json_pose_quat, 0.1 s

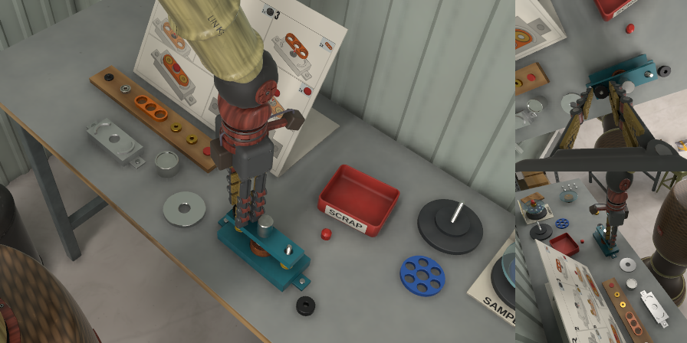R 490 75 87, 0 0 -100, -7 -100 0, 34. Camera 176 -401 867, 37 52 -77, 84 -54 4
{"arm": {"position": [0.490, 0.075, 0.087], "rotation": [0.001, -0.999, 0.035, -0.002], "gripper": 0.034}}

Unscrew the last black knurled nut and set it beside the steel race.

{"arm": {"position": [0.490, 0.076, 0.088], "rotation": [0.002, -0.968, 0.250, -0.005]}}
